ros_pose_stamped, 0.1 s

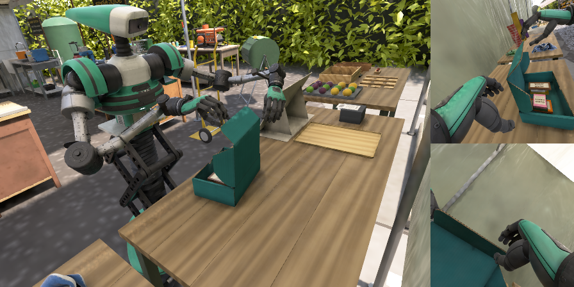R 529 -10 304, 79 12 -61, 60 10 79, 28, tips 15 26 124, 21 68 125, 4 69 125, -13 69 122, -28 71 109. L 560 243 225, -12 -40 -91, -61 75 -25, 72, tips 15 -4 124, 21 -90 125, 4 -90 125, -13 -91 121, -27 -92 108. Base. Camera 1019 -613 618, -58 67 -46, 78 62 -9
right_pose: {position: {x: 0.5294, y: -0.0103, z: 0.3045}, orientation: {x: 0.583, y: 0.681, z: 0.335, w: 0.290}}
right_gripper: {position: 0.0276}
right_thumb: {thumb_x: 0.0148, thumb_y: 0.0258, thumb_z: 0.1239}
right_index: {index_x: 0.0206, index_y: 0.0682, index_z: 0.1253}
right_middle: {middle_x: 0.0041, middle_y: 0.0685, middle_z: 0.1247}
right_ring: {ring_x: -0.0128, ring_y: 0.0690, ring_z: 0.1218}
right_little: {little_x: -0.0275, little_y: 0.0710, little_z: 0.1095}
left_pose: {position: {x: 0.5601, y: 0.2428, z: 0.2247}, orientation: {x: 0.308, y: -0.927, z: 0.178, w: 0.122}}
left_gripper: {position: 0.0716}
left_thumb: {thumb_x: 0.0148, thumb_y: -0.0036, thumb_z: 0.1243}
left_index: {index_x: 0.0209, index_y: -0.0901, index_z: 0.1254}
left_middle: {middle_x: 0.0039, middle_y: -0.0903, middle_z: 0.1248}
left_ring: {ring_x: -0.0127, ring_y: -0.0910, ring_z: 0.1213}
left_little: {little_x: -0.0274, little_y: -0.0918, little_z: 0.1083}
base: {forward: 0.0000, left: 0.0000, turn_left: 0.000}

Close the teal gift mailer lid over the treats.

right_pose: {position: {x: 0.5191, y: -0.0428, z: 0.3235}, orientation: {x: 0.589, y: 0.690, z: 0.316, w: 0.276}}
right_gripper: {position: 0.0338}
right_thumb: {thumb_x: 0.0148, thumb_y: 0.0225, thumb_z: 0.1239}
right_index: {index_x: 0.0205, index_y: 0.0715, index_z: 0.1252}
right_middle: {middle_x: 0.0041, middle_y: 0.0714, middle_z: 0.1247}
right_ring: {ring_x: -0.0128, ring_y: 0.0715, ring_z: 0.1217}
right_little: {little_x: -0.0276, little_y: 0.0742, little_z: 0.1095}
left_pose: {position: {x: 0.5597, y: 0.2427, z: 0.2255}, orientation: {x: 0.308, y: -0.927, z: 0.178, w: 0.121}}
left_thumb: {thumb_x: 0.0148, thumb_y: -0.0039, thumb_z: 0.1243}
left_index: {index_x: 0.0209, index_y: -0.0903, index_z: 0.1254}
left_middle: {middle_x: 0.0040, middle_y: -0.0897, middle_z: 0.1248}
left_ring: {ring_x: -0.0126, ring_y: -0.0906, ring_z: 0.1211}
left_little: {little_x: -0.0277, little_y: -0.0926, little_z: 0.1083}
base: {forward: -0.0001, left: -0.0001, turn_left: 0.000}
